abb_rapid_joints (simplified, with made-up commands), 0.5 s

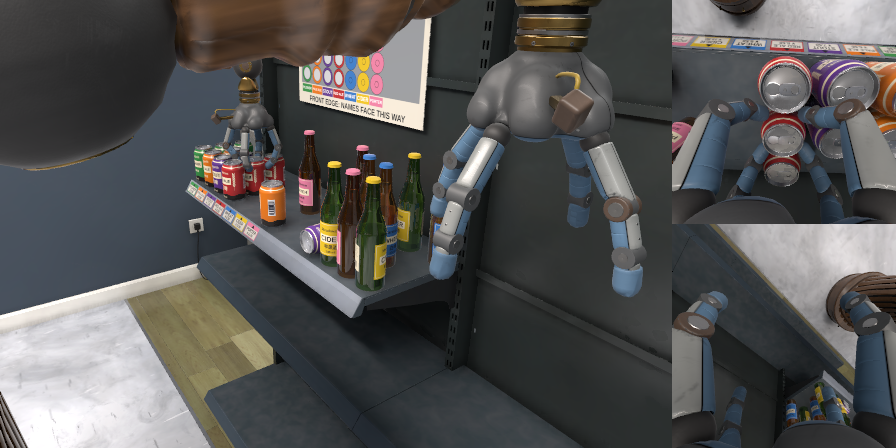R joints 93 91 -78 105 94 -101 -78, 504 -645 299, 0 0 -100, 0 100 0, 195, tips 0 -110 179, 109 0 179, 0 109 179, -109 0 179. L joints 58 94 -108 92 94 -72 -8, 709 412 101, 0 0 -100, -74 67 0, 66, tips 0 41 177, 42 1 177, 0 -45 178, -42 1 177. Torso joints 512. Base. Camera 81 -921 502, 53 76 -38, 82 -57 1
T_ROB_R: MoveAbsJ [93.4,90.6,-78.4,105.1,93.7,-100.9,-77.8], v10, fine, tool0;
T_ROB_R: g_MoveTo 195.4;
T_ROB_R: Set_thumb [0.0,-109.6,178.9];
T_ROB_R: Set_index [109.4,0.0,179.0];
T_ROB_R: Set_middle [0.0,109.4,179.0];
T_ROB_R: Set_ring [-109.4,0.0,179.0];
T_ROB_L: MoveAbsJ [57.6,94.2,-107.7,92.5,93.5,-71.7,-8.4], v10, fine, tool0;
T_ROB_L: g_MoveTo 65.6;
T_ROB_L: Set_thumb [0.0,40.5,177.3];
T_ROB_L: Set_index [42.2,0.6,176.8];
T_ROB_L: Set_middle [-0.3,-44.7,177.8];
T_ROB_L: Set_ring [-42.5,0.7,176.6];
Set_torso [511.8];
Set_base [0.0,0.0,0.0];

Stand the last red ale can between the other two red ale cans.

T_ROB_R: MoveAbsJ [93.5,90.6,-78.4,105.2,93.7,-100.9,-77.9], v10, fine, tool0;
T_ROB_R: g_MoveTo 177.1;
T_ROB_R: Set_thumb [0.0,-97.4,179.0];
T_ROB_R: Set_index [97.7,0.0,179.1];
T_ROB_R: Set_middle [0.0,97.7,179.1];
T_ROB_R: Set_ring [-97.7,0.0,179.1];
T_ROB_L: MoveAbsJ [58.3,96.4,-104.8,93.9,95.5,-74.5,-7.7], v30, fine, tool0;
T_ROB_L: g_MoveTo 66.5;
T_ROB_L: Set_thumb [0.0,41.4,177.5];
T_ROB_L: Set_index [44.4,-0.1,177.0];
T_ROB_L: Set_middle [-0.3,-45.0,177.9];
T_ROB_L: Set_ring [-44.5,0.8,176.6];
Set_base [0.0,0.2,0.0];
